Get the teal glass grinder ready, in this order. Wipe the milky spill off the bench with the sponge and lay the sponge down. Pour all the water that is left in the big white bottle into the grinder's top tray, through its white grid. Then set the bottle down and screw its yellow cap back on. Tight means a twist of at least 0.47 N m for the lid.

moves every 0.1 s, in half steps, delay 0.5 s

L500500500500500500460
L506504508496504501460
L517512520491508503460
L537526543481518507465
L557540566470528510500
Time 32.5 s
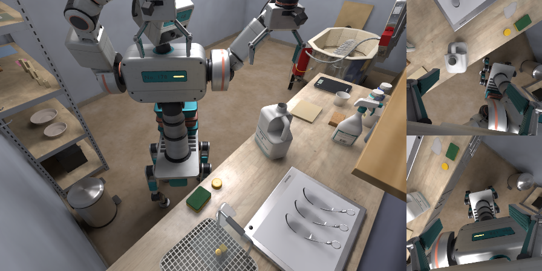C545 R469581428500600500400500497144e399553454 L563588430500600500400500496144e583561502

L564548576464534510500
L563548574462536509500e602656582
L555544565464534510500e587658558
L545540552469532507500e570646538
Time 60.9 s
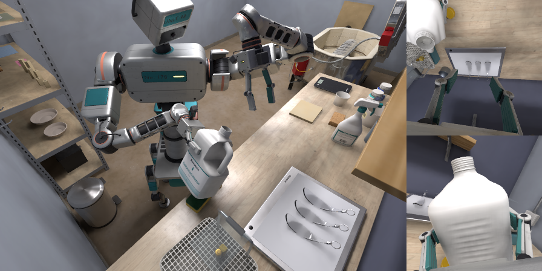C545 R505654381550501413428445458117e393670414 L552614404521587454586507551078e604595471

R414502392488532538500e467466486 L422620455529484570500
R415502390490532541500e471462485 L418622454535476557500
R418502385491530541500e478456485 L421622452541468538500
R421504382493530542500e484454485 L421624452545460522500
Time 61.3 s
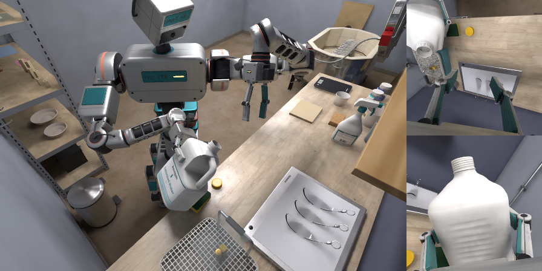C545 R490655367532501405433429477117e388668412 L545628398486589457577537552078e611613471

R425502378495530542500e490450484 L424626455549450503500
R429502378497528543500e500448485 L429626459550442488500
R435502377500526546500e510446486 L440620465548434473500
R440502377500526546500e521446488 L451610468543430463500
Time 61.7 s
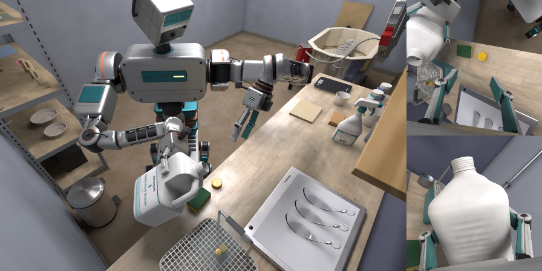C545 R478655351516500401445417491117e384664410 L534645392462587469558549565078e612622470

R448502377502524547500e535446490 L464592474536436459500e405478389
R454504379505524545500e548452494 L475576480529444461500
R465500395505520539500e551458497 L485554487520458469500
R476498421505516531500 L492538493512470476500
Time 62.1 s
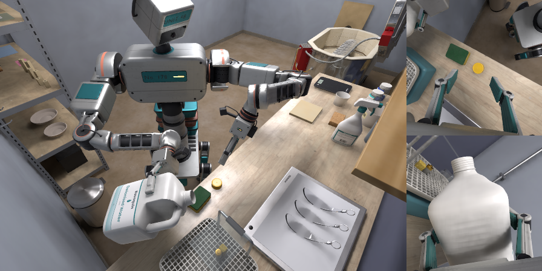C545 R464657329498500400467406501117e382655408 L521667384470594486532524591078e601625450

R487496454504508520500 L497520497507482485500
hold
R500496494
hold
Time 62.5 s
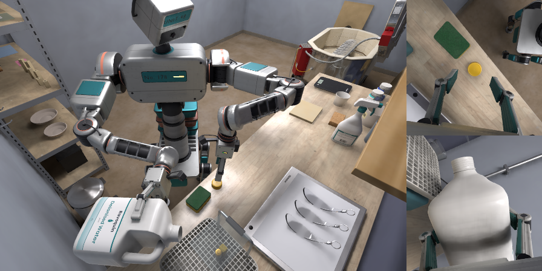C545 R456658310485500401491400502117e389647406 L516681380494600498503502600078e587622434

R502498501499500504500
hold
R500496500500500508500 L499512502
R500492500500498515500 L497532503
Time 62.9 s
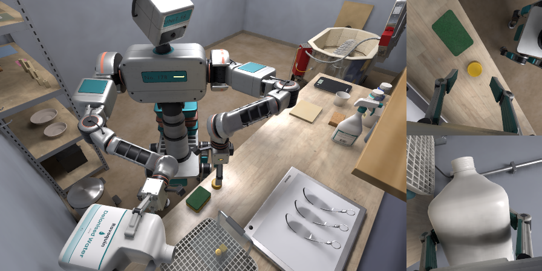C545 R454657304481501402498400500117e392645406 L515684380500600501495499600078e583621430

R501488496501498523500 L497556503
R502484494503496530500 L497572503
R504484495505496531500 L499578504
R504484495506496529500 L499572504
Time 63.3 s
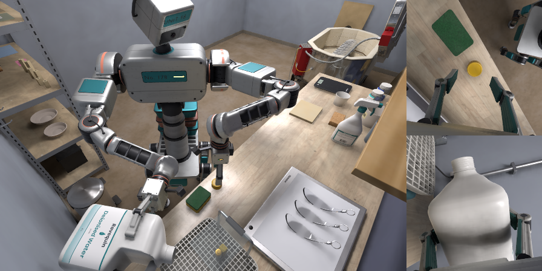C545 R454658304481500402499400500117e392645406 L516684380500600500495500600078e583621430

R505486497503496524500 L499556502498500499460
R505490497503496518500 L500534500498500499460
R503492499500496515500 L500516500500500500460
R503492499501498511500 L499504502500500500460
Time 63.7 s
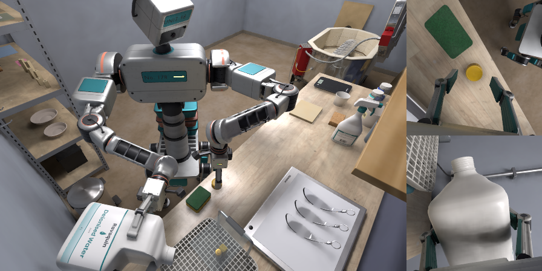C545 R455656303483500401513401498117e392642406 L515694380500600501495499600078e583627430

R503492499501498511500 L499500502500500500460
R504494499501498511500 L499500502500500500490
R504494499501498511500 L500500500500500500490
R504494499499498510500e504486499 L500500500500500500490
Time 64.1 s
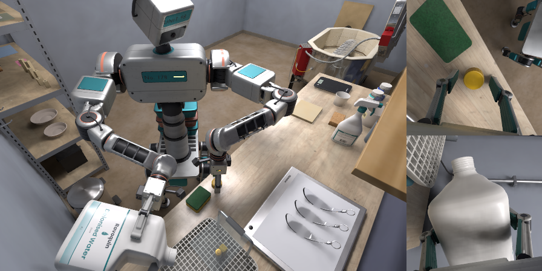C545 R455655302485500401524403496117e391640406 L515701380500600500495500600052e583631430

R504494499499498510500 L500488500500498500500
R504494499500498513500 L502470501500494500500
R503494499500498513500 L502438501499490502500
R503492499501498511500 L503406503500484500500
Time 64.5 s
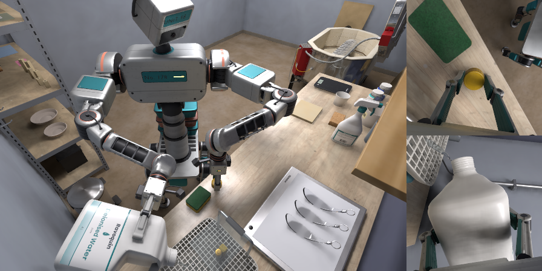C545 R456654302486500401530405495117e391638406 L515701381500600500495500600046e583631430

R503494499501498511500 L504382501500478500500
R503494499501500511500 L506368502500474500500
R504494499501498511500 L508362502500472500500
R506494500499498510500 L510362503500472500500
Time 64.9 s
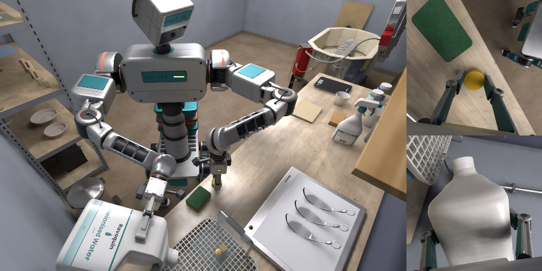C545 R456654301487500401536407495117e392636405 L515697380500600500493500600046e583629430

R506494500499498510500 L514362502501470498500
R504494499498498512500 L516362503503470499500
R503494497500498513500 L522364503503468499500
R505494497500498513500 L528364504500466500500
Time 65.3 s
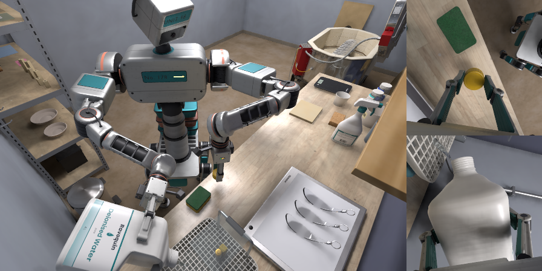C545 R457653301488500401541409495117e392635405 L516678380500600500480500598046e583620431

R504494499501498511500 L536366505500462500500
R506494500501498511500 L542368507500460500500
R506492500501498511500 L550374507500456500500
R506490500501498511500 L558378508501454498500
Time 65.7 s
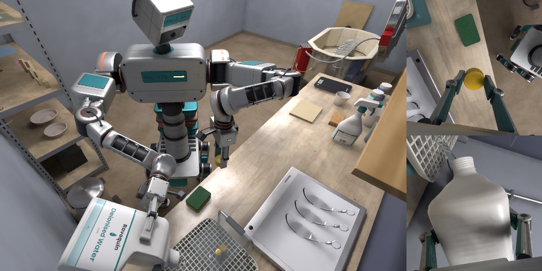C545 R458653301489500401546412495117e393634405 L519656381500600500464500593046e582608433

R506488500501498511500 L572388510501450498500
R506488500499498510500 L589398511501448498500
R507490498499498510500 L601416512501444498500
R507492498498498512500 L611438513501444498500
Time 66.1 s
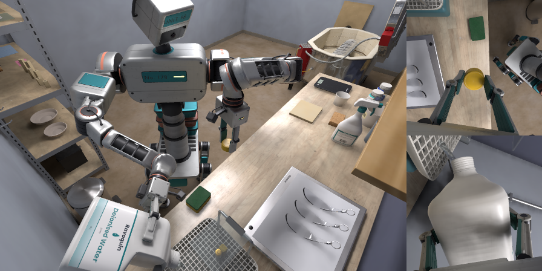C545 R458652300490500400551414495117e393633406 L524637381499600500447500585046e581599437

R507492498500498513500 L605460512501450498500
R506492500500498513500 L589480511501460498500e522482544
R506490500501498511500 L561492506498474499500e515486532
R506490500501500511500 L532498504
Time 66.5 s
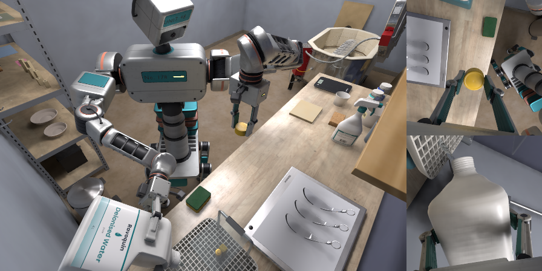C545 R459650300491500400556418495117e393632406 L538618383500600500423500564046e582586446

R507490498501500511500
R509490499500498513500 L504498501501498498500
R509488499500498515500
R509488499499496516500
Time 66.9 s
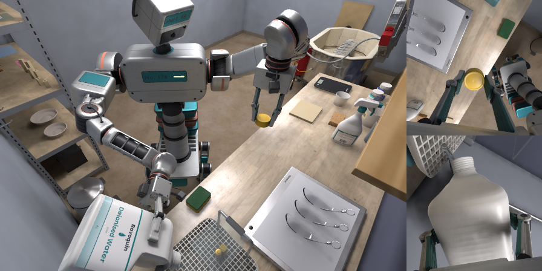C545 R461650300492500400562422495117e394630406 L553613384500600501410499544046e586583453

R509490499501498517500 L499500502500500500500
R511490497501498517500e509480505
R511490499501498517500
R513488500499496516500
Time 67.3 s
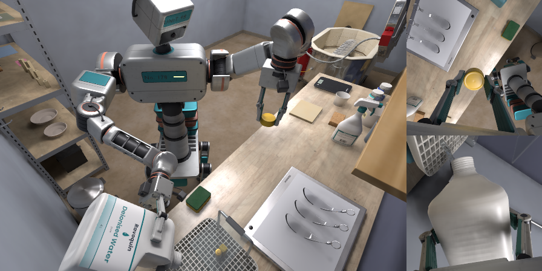C545 R462648299493500400567426495117e395629406 L555613384500600500409500541046e586582454

R513490500500496515500
R511492499500498515500
R509492499500498513500
L500500500
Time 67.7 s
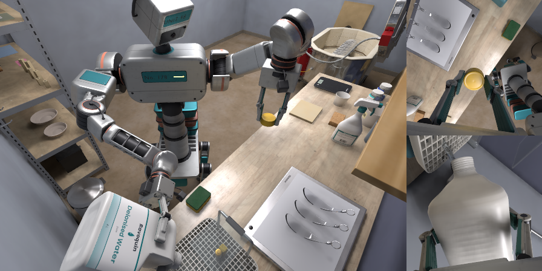C545 R463647299494500400573431496117e396627406 L555613384500600500409500541046e586582454

hold
hold
hold
hold
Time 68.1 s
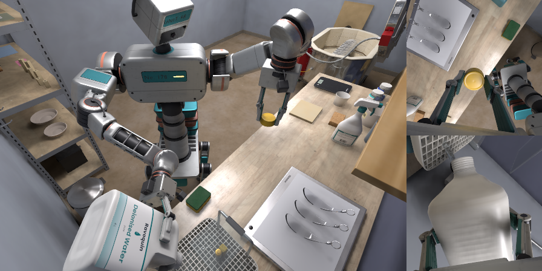C545 R465645299496500400579438497117e398625407 L555613384500600500409500541046e586582454

hold
hold
hold
hold
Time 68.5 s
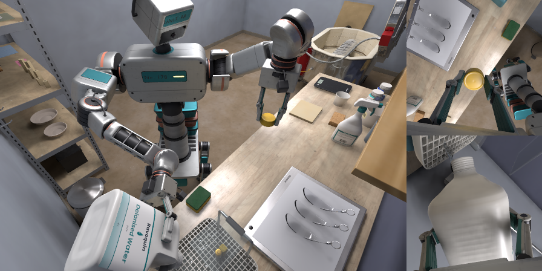C545 R466645299497500400580440497117e398624407 L555613384500600500409500541046e586582454

hold
hold
hold
hold
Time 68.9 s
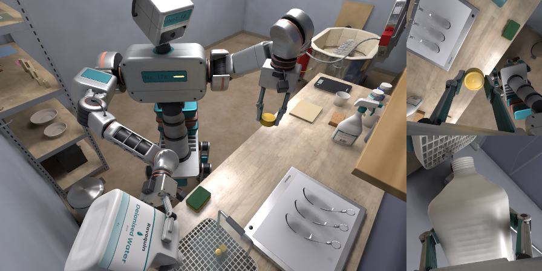C545 R466645299497500400580440497117e398624407 L555613384500600500409500541046e586582454

hold
hold
hold
hold
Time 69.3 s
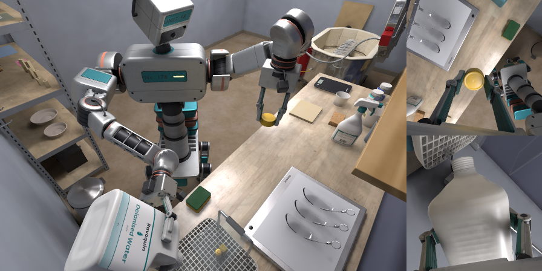C545 R466645299497500400580440497117e398624407 L555613384500600500409500541046e586582454

hold
hold
hold
hold
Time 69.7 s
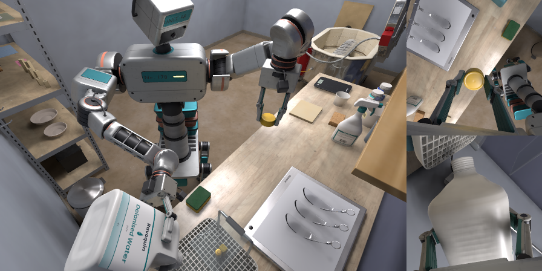C545 R466645299497500400580440497117e398624407 L555613384500600500409500541046e586582454

hold
hold
hold
hold
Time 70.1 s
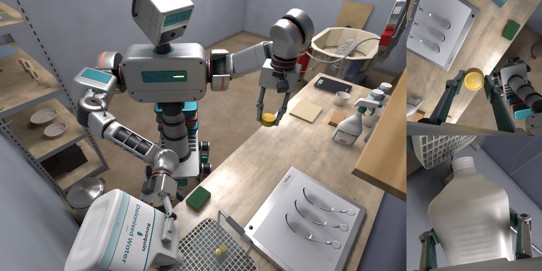C545 R466645299497500400580440497117e398624407 L555613384500600500409500541046e586582454

hold
hold
hold
hold
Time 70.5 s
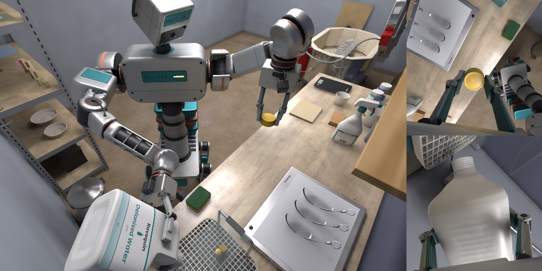C545 R466645299497500400580440497117e398624407 L555613384500600500409500541046e586582454

hold
hold
hold
hold
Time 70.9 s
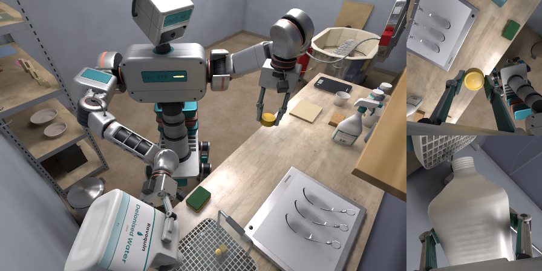C545 R466645299497500400580440497117e398624407 L555613384500600500409500541046e586582454

hold
hold
hold
hold
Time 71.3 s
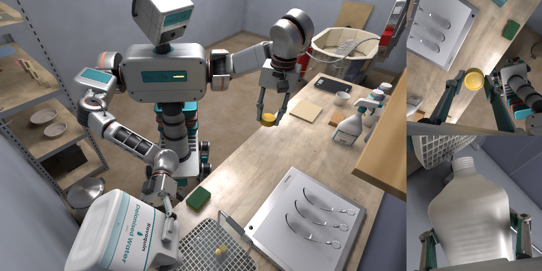C545 R466645299497500400580440497117e398624407 L555613384500600500409500541046e586582454

hold
hold
hold
hold
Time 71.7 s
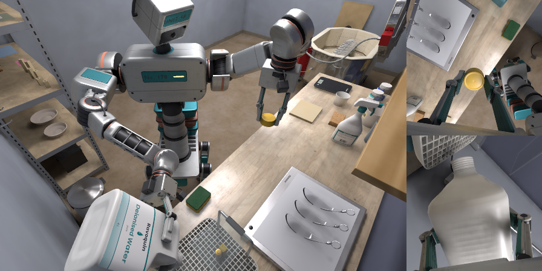C545 R466645299497500400580440497117e398624407 L555613384500600500409500541046e586582454

hold
hold
hold
hold
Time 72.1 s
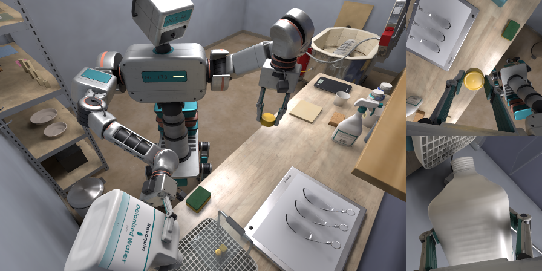C545 R466645299497500400580440497117e398624407 L555613384500600500409500541046e586582454

hold
hold
hold
hold
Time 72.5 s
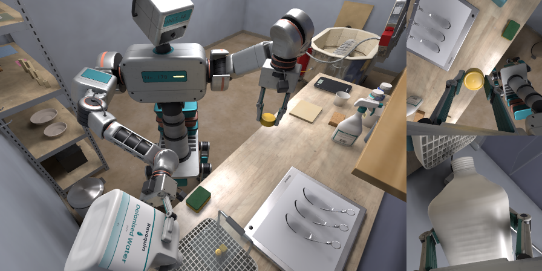C545 R466645299497500400580440497117e398624407 L555613384500600500409500541046e586582454

hold
hold
hold
hold
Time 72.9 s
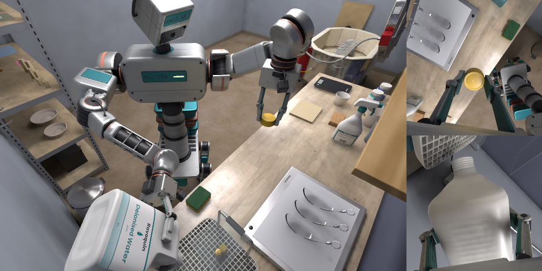C545 R466645299497500400580440497117e398624407 L555613384500600500409500541046e586582454

hold
hold
hold
hold
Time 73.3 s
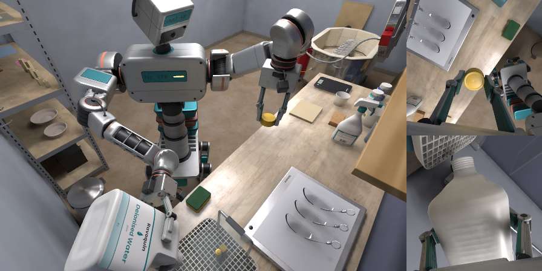C545 R466645299497500400580440497117e398624407 L555613384500600500409500541046e586582454

hold
hold
hold
hold
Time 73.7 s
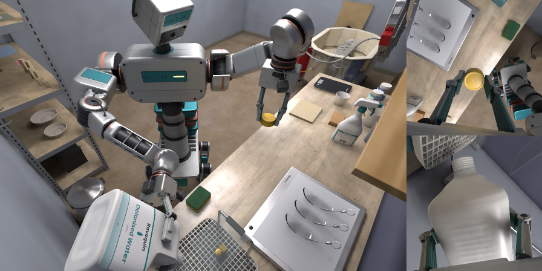C545 R466645299497500400580440497117e398624407 L555613384500600500409500541046e586582454

hold
R496502501498502493500
R489508503499504483500
R478516504499506470500
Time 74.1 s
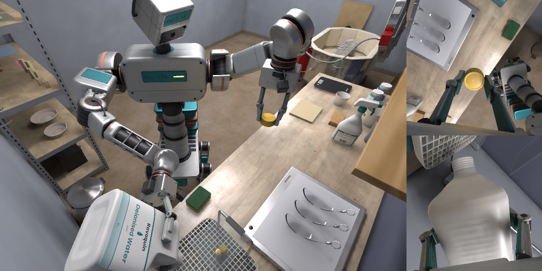C545 R466645299497500400580440497117e398624407 L555613384500600500409500541046e586582454

R471522506498506460500
R469526507497508455500
R470528510496508451500e483536495
R472528508496508451500
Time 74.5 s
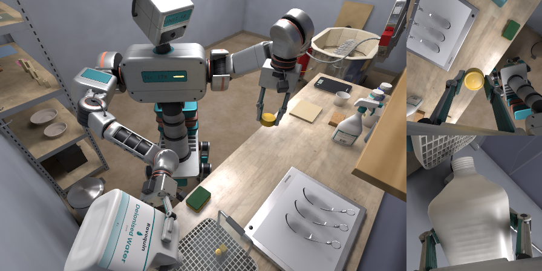C545 R465646299496500400578437497117e398625407 L555613384500600500409500541046e586582454

R474522509494508450500
R476520509494508450500
R480516511493508450500
R482516511492510451500
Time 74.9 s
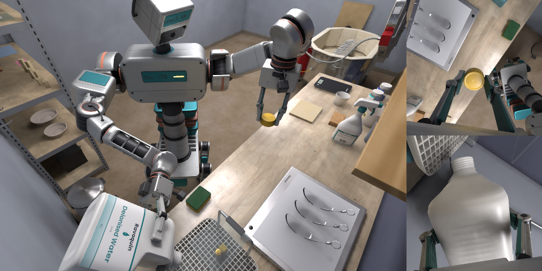C545 R461650300492500400560420495117e394631406 L554613384500600500409500541046e586582454

R486518512492510451500e501536503
R488518513492508451500
R490520518492504451500
R488518545493494454500
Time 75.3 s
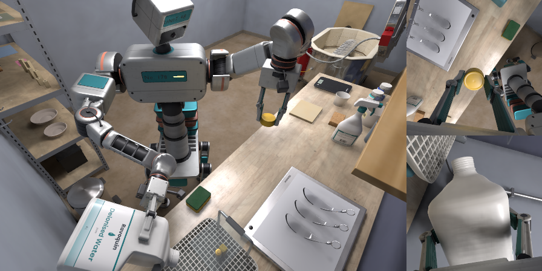C545 R457653301487500401535406495117e392637405 L555613384500600500409500541046e586582454

R485516577495482456500
R487510603496474459500e388534503
R490504612495470461500e389530507
R503500612497468461500e404526512
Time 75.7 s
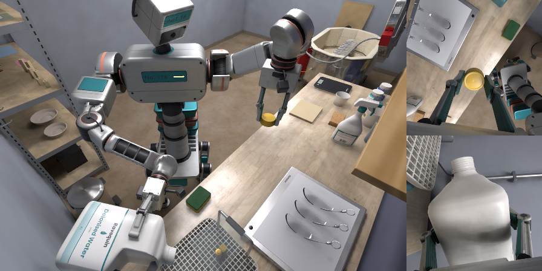C545 R454656304483500402507400499117e391643406 L555613384500600500409500541046e586582454

R514496609500468460500e420528515
R525492608502468461500e436528516
R534488607504468459500e450526514
R545488604505468462500e465524512
